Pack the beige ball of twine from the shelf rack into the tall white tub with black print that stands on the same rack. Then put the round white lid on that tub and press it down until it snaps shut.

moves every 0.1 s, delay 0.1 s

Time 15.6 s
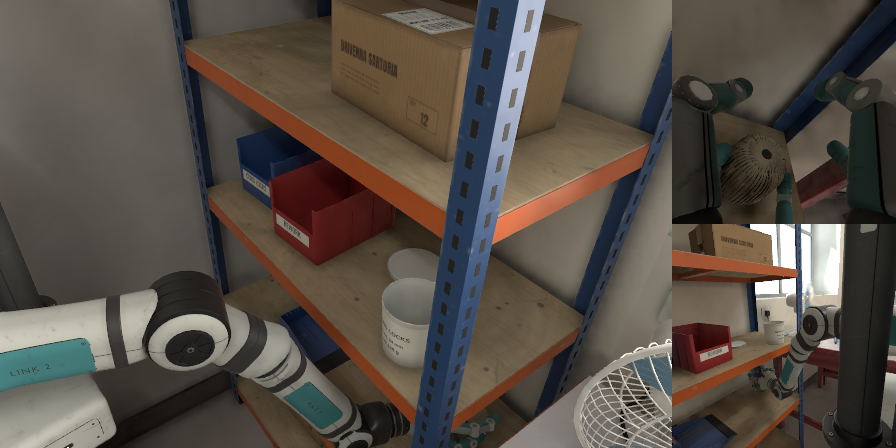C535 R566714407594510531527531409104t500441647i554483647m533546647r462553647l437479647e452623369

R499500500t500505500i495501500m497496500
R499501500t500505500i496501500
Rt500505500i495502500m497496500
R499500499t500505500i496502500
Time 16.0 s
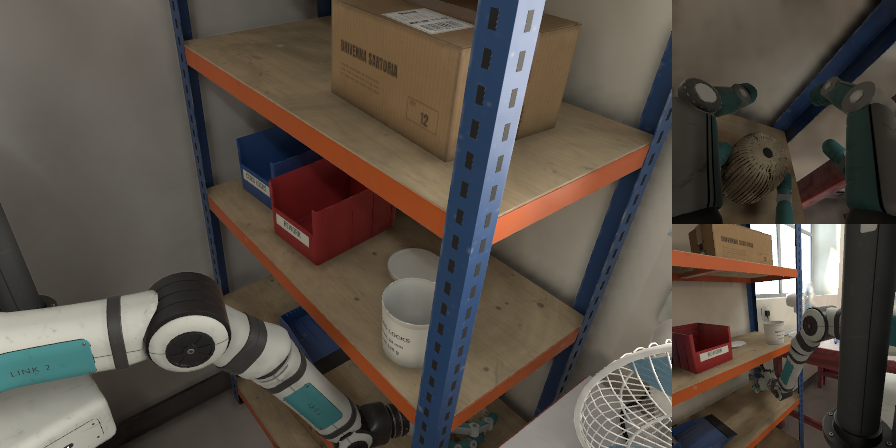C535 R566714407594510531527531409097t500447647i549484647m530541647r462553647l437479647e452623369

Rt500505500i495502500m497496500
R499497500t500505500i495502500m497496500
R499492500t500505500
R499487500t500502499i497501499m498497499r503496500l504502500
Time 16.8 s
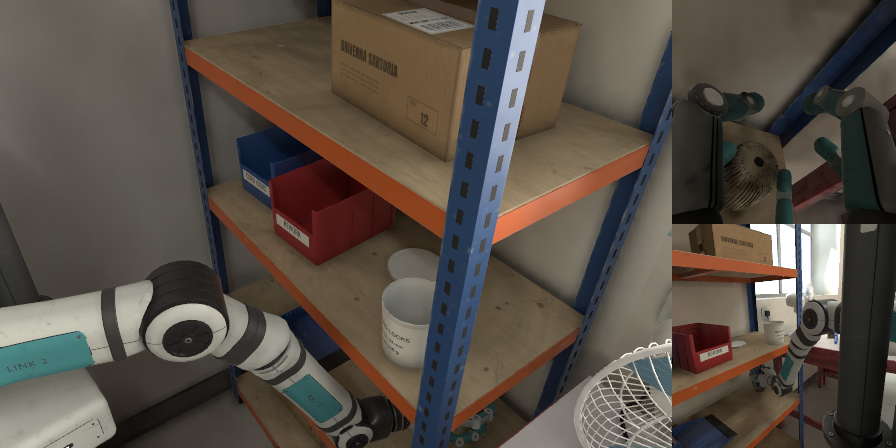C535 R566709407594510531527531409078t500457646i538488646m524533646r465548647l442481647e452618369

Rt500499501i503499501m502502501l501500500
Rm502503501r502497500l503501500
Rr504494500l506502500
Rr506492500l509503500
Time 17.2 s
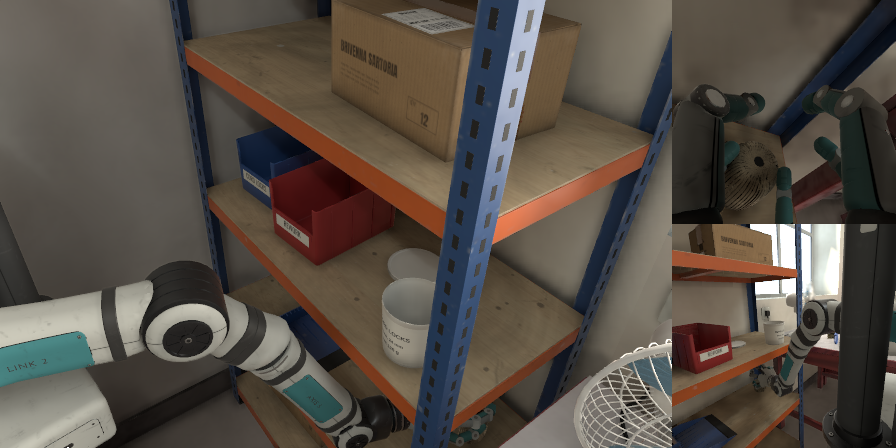C535 R566710407594510531527531409077t500457646i539487647m524533647r467546647l445482647e452618369

Rr507491500l510503500
Rt500495500i505498500m503505500r502497500l505502500
Rt500492500i509497500m505507500r498503500l499500500
Rt500489500i511497500m507509500r495507500l494498500
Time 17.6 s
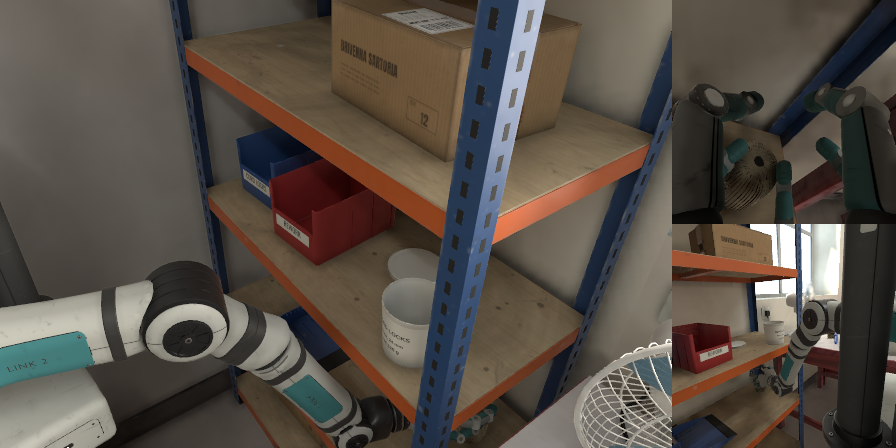C535 R566710407594510531527531409075t500454647i543486647m526536647r473537647l454485647e452618369

Rt500489500i511497500m507509500r493509500l491497500
Rt500489500i511497500m507510500r493509500l489496500
Rt500489500i511496500m507510500r493510500l489496500
Rt500489500i511496500m507510500r493510500l489496500
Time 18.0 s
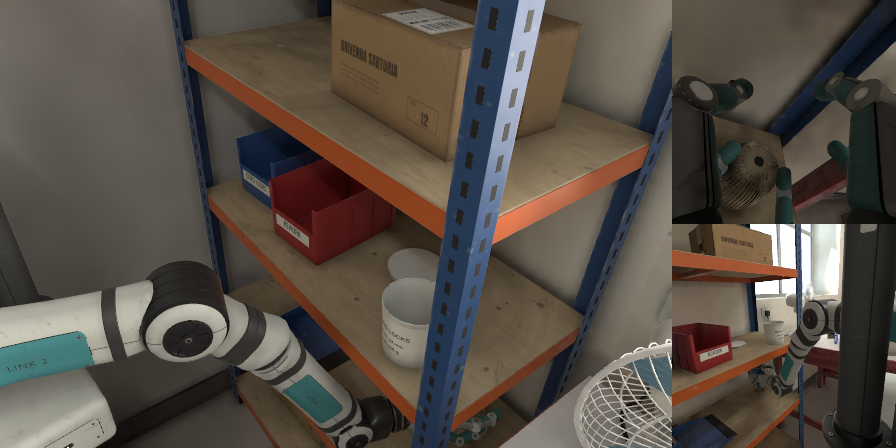C535 R566710407594510531527531409102t500440647i556482647m535548647r465548647l444482647e452618369

Rt500491500i510497500m506508500r494508500l490497500
hold
hold
Rt500499500
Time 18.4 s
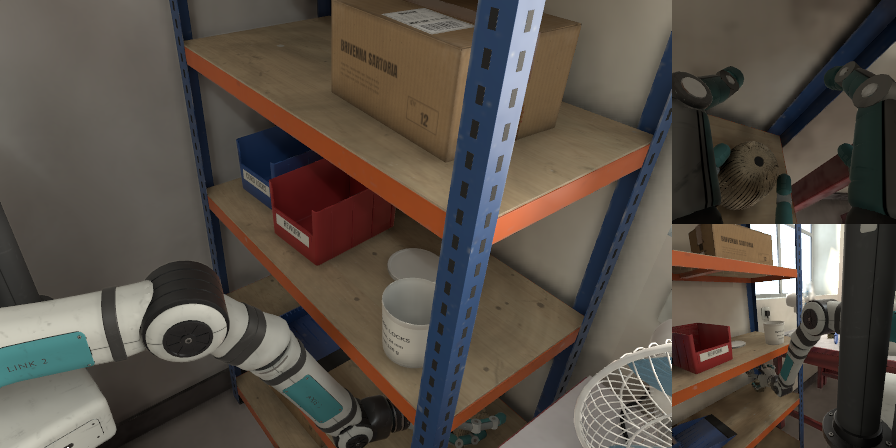C535 R566710407594510531527531409123t500430647i566479647m541556647r459556647l434479647e452618369

hold
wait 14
R499504500
R500509501t500502500m500499500r501500500
R500508501t500501500m500500499r500500499
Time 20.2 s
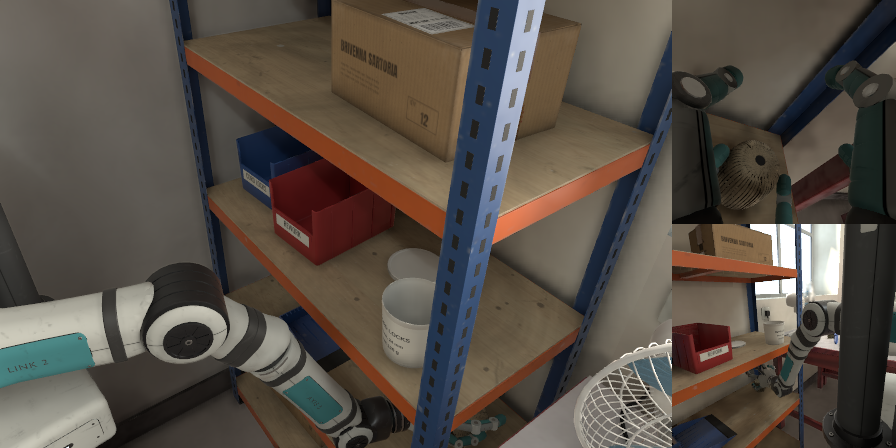C535 R566711407594510531527531409125t500429647i567478647m541557647r459557647l433478647e452619369

R499502500t500505500i495501500m497495500r503495500l505501500
R499501500t500501500i500500499m499500500r500499500l500500499
R499501500t500503500i498501500m498498500r502498500l502501500
R499501500t500502500i496501500m497496500r503496500l504501500
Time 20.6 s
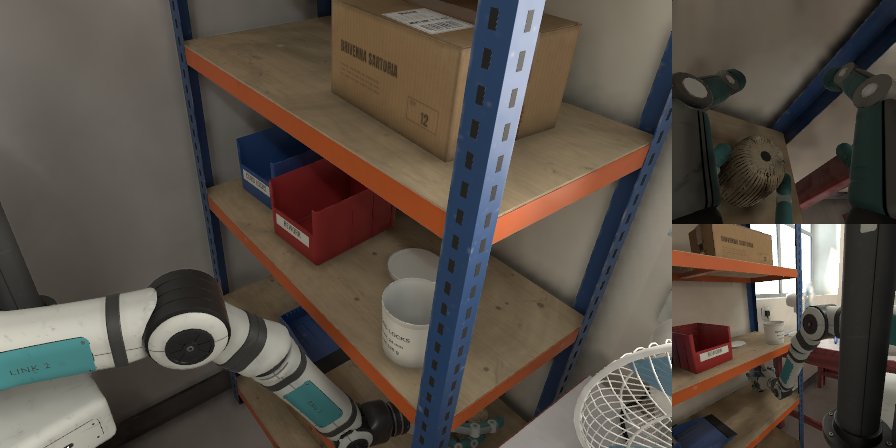C535 R566713407594510531527531409119t500433647i565479647m540555647r460555647l435479647e452622369

Rm498496500r503496500
R499500500t500503500i496501500m497496500r503496500l504501500
Rt500504500i496501500m497496500r499500500l499500500
R499499500t500507500i496501500m497496500
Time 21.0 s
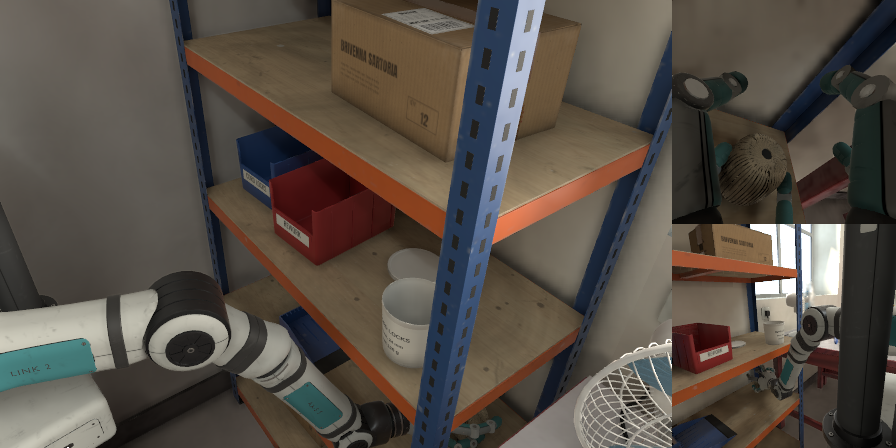C535 R566714407594510531527531409111t500436647i561480647m537551647r463552647l438479647e452623369

R499499500t500503500i496501500m497496500
R499500500t500505500i496502500m497496500
R499501500t500507500i496502500m497496500
Rt500504500i496502500m497496500
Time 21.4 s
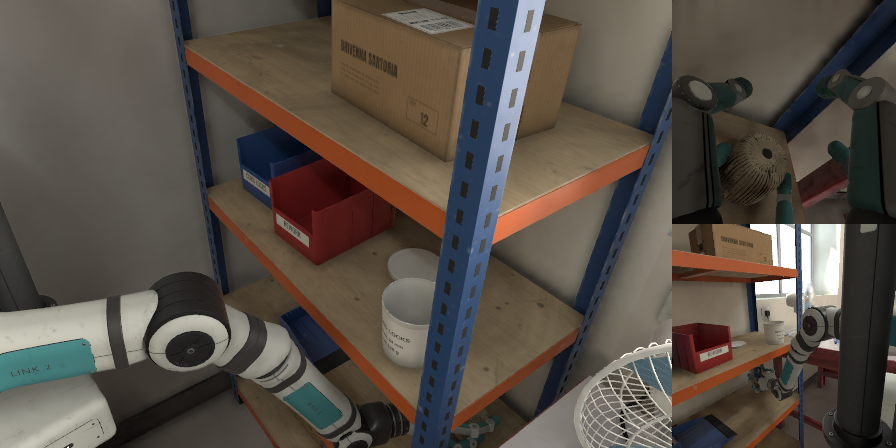C535 R566714407594510531527531409104t500442647i556482647m533546647r462553647l437479647e452623369

R499500499t500504500i495501500m497496500
R499500499t500505500i495501500m497496500
R499501499i495501500m497496500
Rt500505500i495502500m497496500
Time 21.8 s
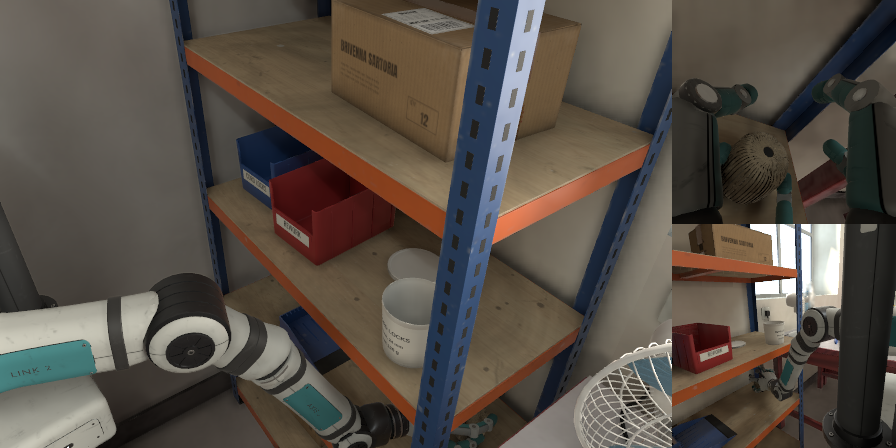C535 R566715407594510531527531409095t500449647i551483647m530541647r462553647l437479647e452624369

Rt500505500i495502500m497496500
R500496500t500505500i495502500m497496500
R499492500t500505500i495502500m497496500
R499487500i495502500
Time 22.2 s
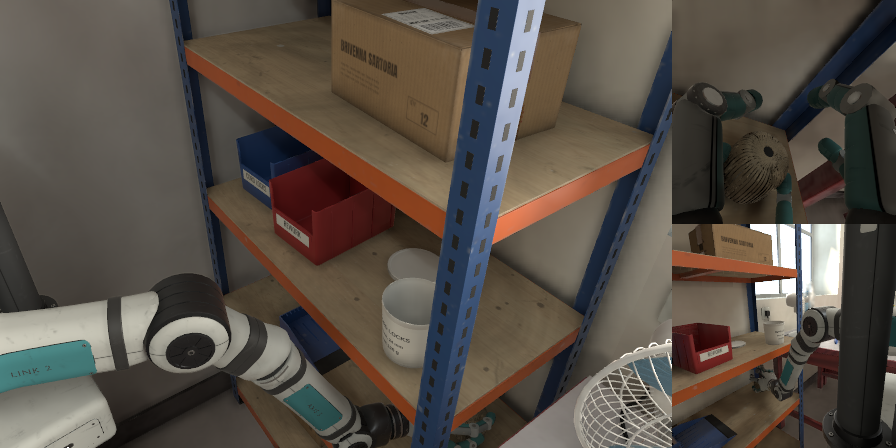C535 R566715407594510531527531409088t500455647i545485647m527537647r461553647l436479647e452624369

R499485500t500503499i496501499m498497499r504495500l505502500
R500489500t500507498i491503498m494492498r508489500l512504500
Rt500507498i491503497m494492497l512504499
Ri492502498r506492499l510503499
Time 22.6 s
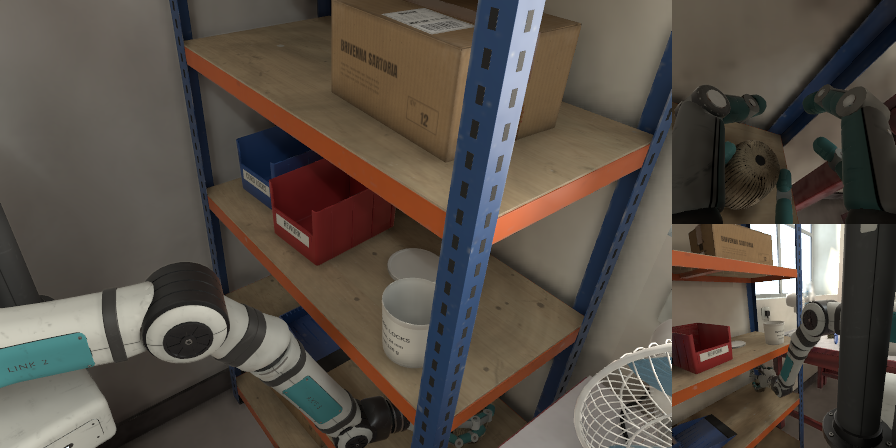C535 R566710407594510531527531409073t500461646i538488646m522531646r466546647l443481647e452619369

Ri495501499r505494499l507503499
R499498500t500491501i509497502m507510502r504494500l509503500
Rt500487502i514496503m509513503r501499501l503501501
Rt500486502i516495502m510514502r498503501l498499501
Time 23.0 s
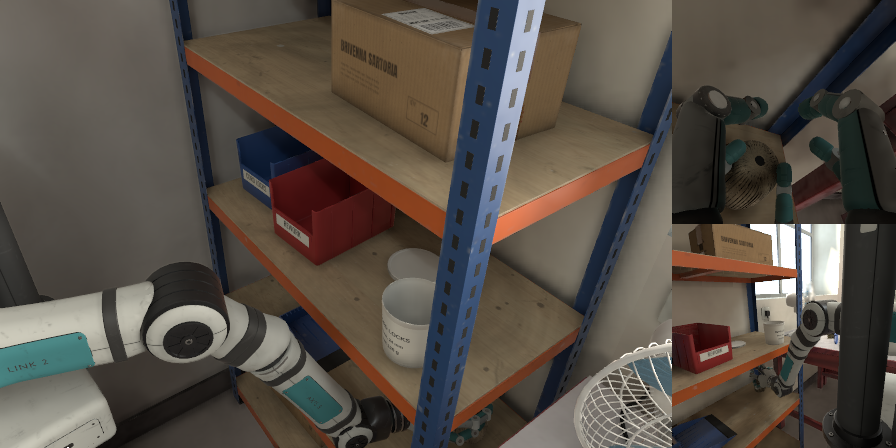C535 R566710407594510531527531409065t500462645i534489645m521529644r472539646l452484646e452619369

Rt500488501i513496501m508511501r495507501l493498501
Rt500489500i512496500m508510500r494508500l490497500
Rt500489500i511496500m507510500r493509500l489497500
Rt500489500i511496500m507510500r493509500l489496500
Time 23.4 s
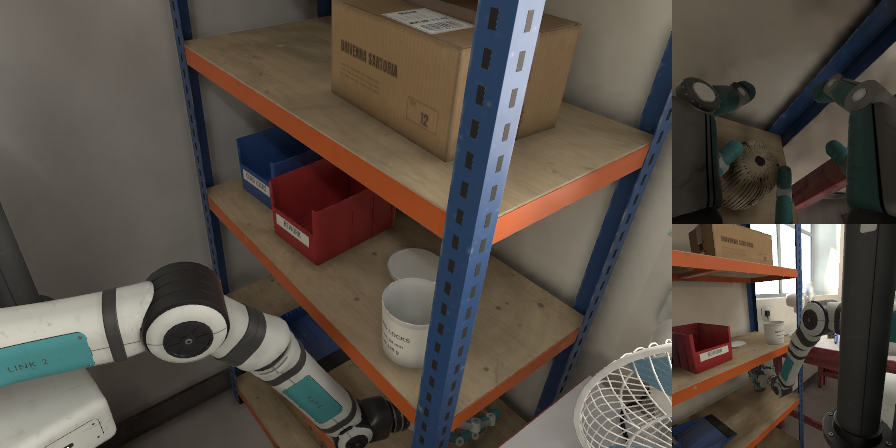C535 R566710407594510531527531409097t500443647i554483647m533546647r467546647l446482647e452619369

Rt500489500i511496500m507509500r493510500l489496500
Rt500491500i509497500m505507500l491497500
Rr497505499
Rm502502500
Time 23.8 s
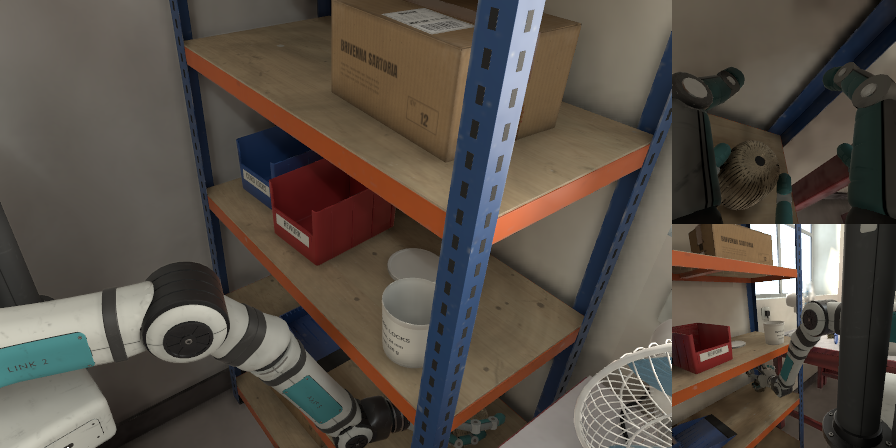C535 R566710407594510531527531409123t500430647i566478647m541556647r459556647l434478647e452619369

hold
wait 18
R499502500
R500505501
R500506501499499500500
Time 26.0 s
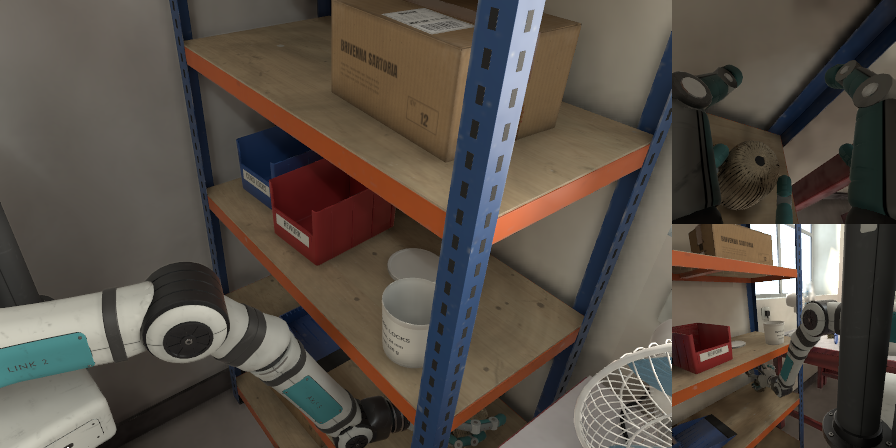C535 R566711407594510531527531409126t500429647i567478647m542557647r458558646l432478647e452619369

R499505501t500503499m499500499r501498500
R499504500t500503500m499500500
R499502500t500506500i495502500m496496501r504494501l505502500
R499501499t500501500i500500499m499499500r501498500l500500499
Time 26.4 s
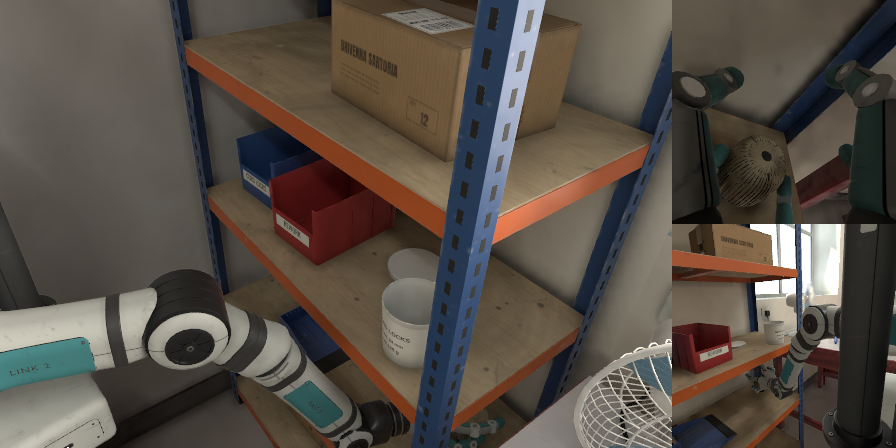C535 R566714407594511532528530409123t500431647i567478647m541557647r459557646l432478647e452622369

R499501499t500502500i498501500m498496500r502497500l502501500
Rt500501500i496501500r502497500l504501500
R499500500t500502500m498496500r503496500
Rt500502500i496501500m497497500r503496500l499500500
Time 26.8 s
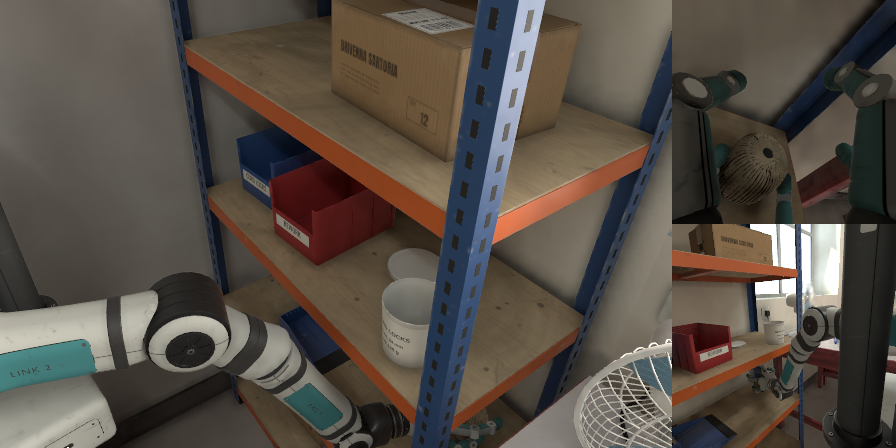C535 R566714407594511532528530409116t500434647i564479647m539553647r461553647l435479647e452623369

R499500500t500503500i496501500m497497500r499500500l498500500
Rt500503500i496502500m497496500
R499500500t500504500i496502500
R499501500t500506500i496502500m497496500
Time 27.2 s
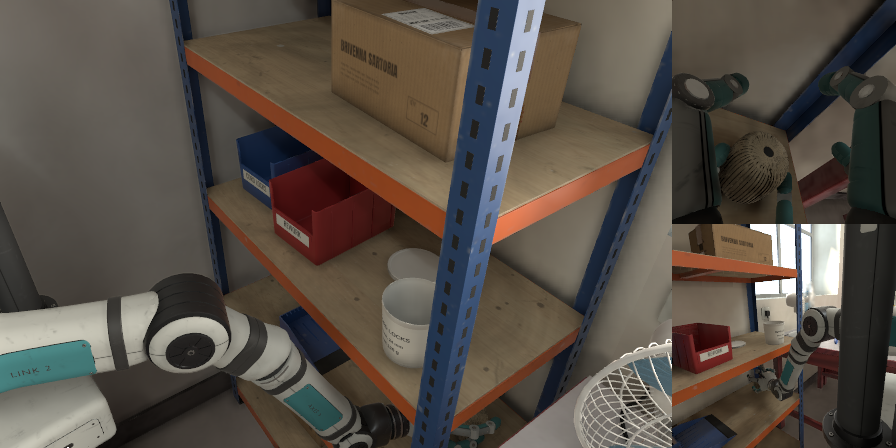C535 R566715407594511532528530409109t500437647i559481647m536550647r463552647l435478647e452624369

Rt500503500i496501500m497496500
R499500500t500503500i496501500m497496500
R499500500t500504500i495501500m497496500
Rt500504500i495501500m497496500
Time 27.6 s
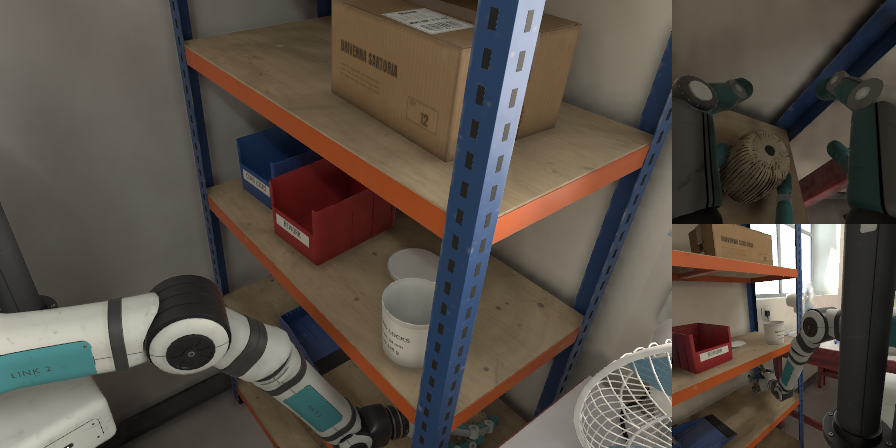C535 R566716407594511532528530409103t500442647i555482647m533545647r462553647l435478647e452624369

R499500500t500505500i495501500m497496500
R499500500t500505500i495502500m497496500
R499501500t500505500i495502500m497496500
Rt500505500i495502500m497496500
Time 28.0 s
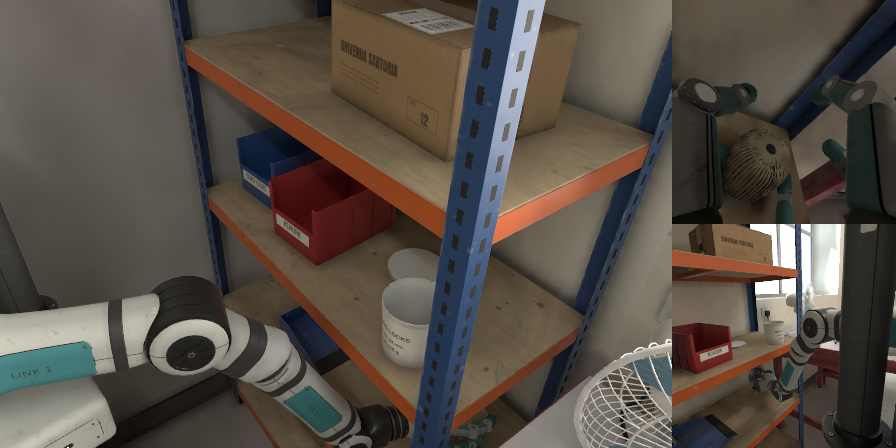C535 R565716407594511532528530409095t500448647i549484647m529541647r462553647l435478647e452625369

R500500499t500505500i495502500m497496500
R500500499t500505500i495502500m497496500
R499501500t500505500i495502500m497496500
Rt500505500i495502500m497496500
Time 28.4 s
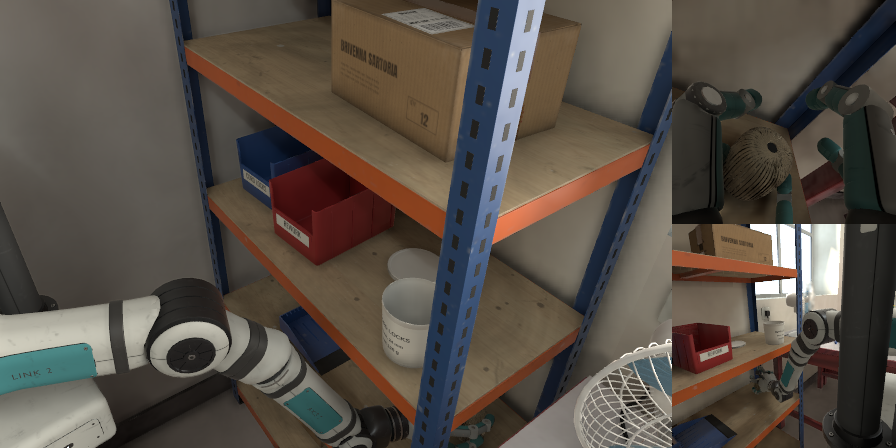C535 R566717407594511532528530409087t500454647i543486647m526536647r462553647l435478647e452626369

R499500500t500501499i498501499m499498499r501498500l502501500
Rt500503499i494502498m496495498r505493500l507503500
Rt500507498i489503496m493491496r508488499l513505500
Rt500510498i487504496m492489496r510486499l516506500
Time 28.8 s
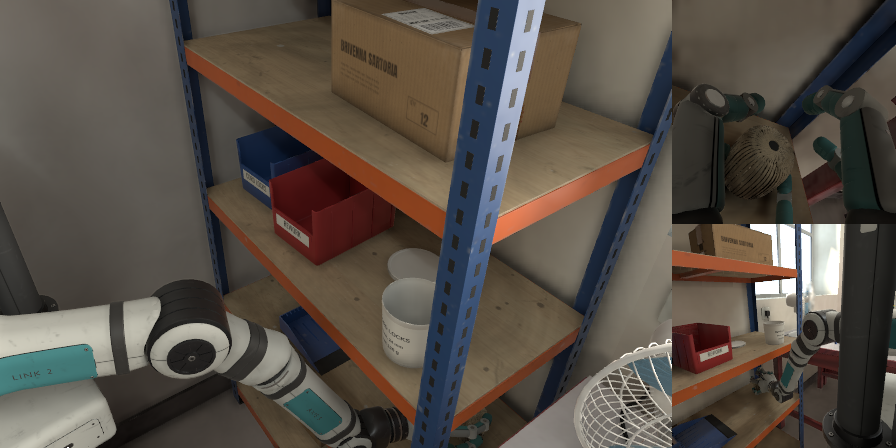C535 R565718407594511532528530409080t500458646i538488646m523532646r463552647l436478647e452626369

Rt500507498r507487499
hold
hold
R499497500
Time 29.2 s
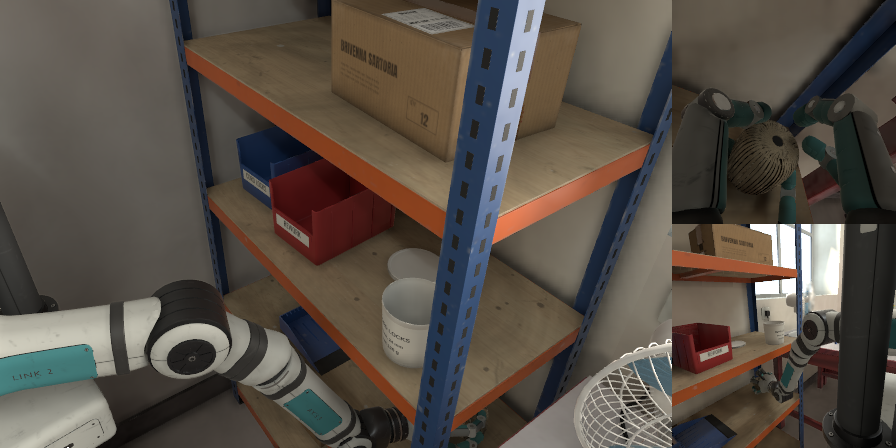C535 R565718407594511532528530409060t500467644i526492642m515522642r473547646l445477647e452626369

hold
hold
hold
R499496500
R499493500
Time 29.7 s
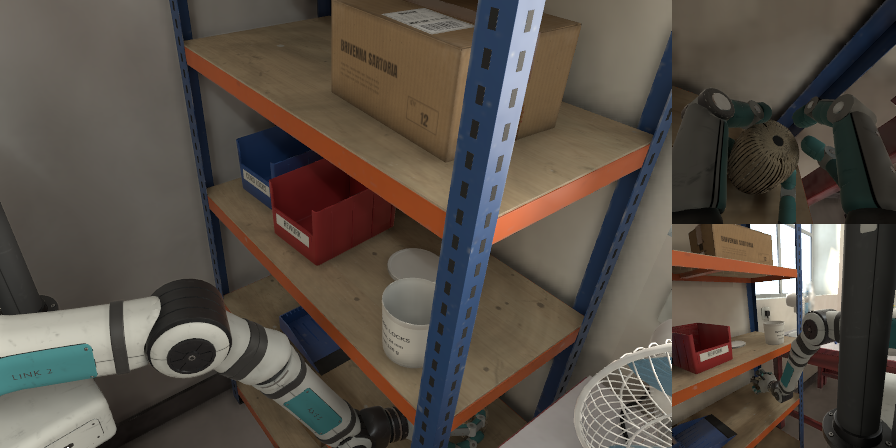C535 R565717407594511532528530409059t500467644i526492642m515521642r473547646l445477647e452626369

R499490500
R499488500
R499487500
R500488500
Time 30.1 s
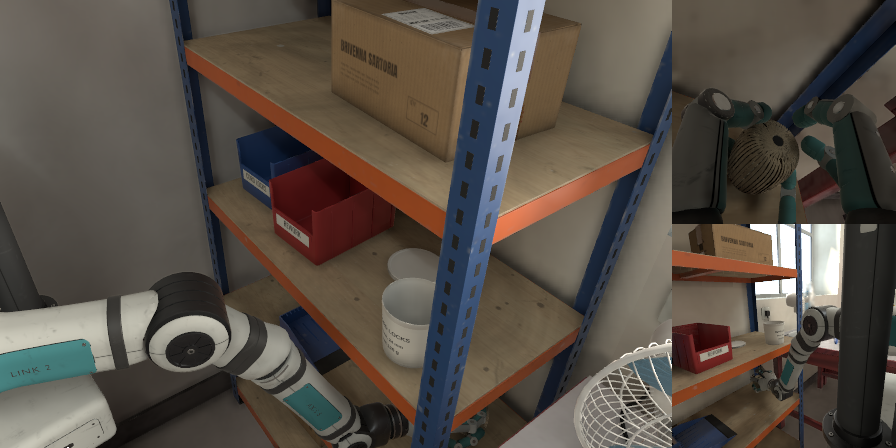C535 R565714407594511532528530409059t500467644i526492642m515521642r473547646l445477647e452622369

R500492500
hold
hold
R499503500
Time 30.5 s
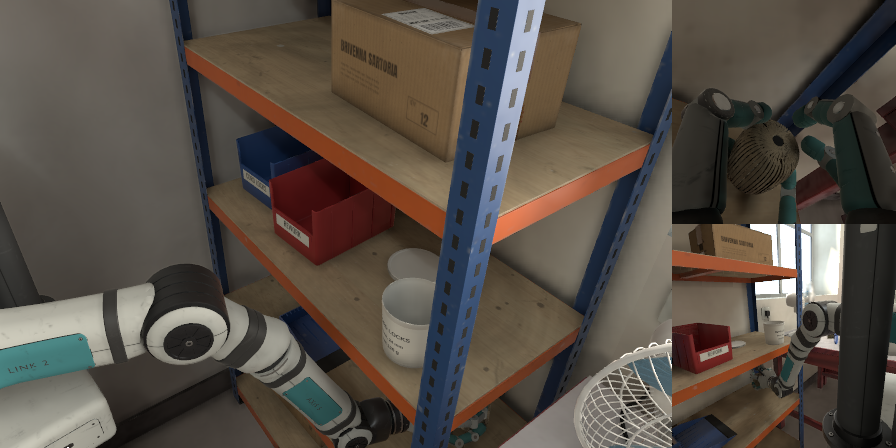C535 R565711407594511532528530409059t500467644i526492642m515521642r473547646l445477647e452620369

R499507500i501500500m501500500r502492499l508506499
R499510500t500497501i504499502m503504502r502491500l510507500
R499510500t500492502i511496503m507510503r502491500l511507499
R499509500t500488503i516494504m511515504r499490501l510507500
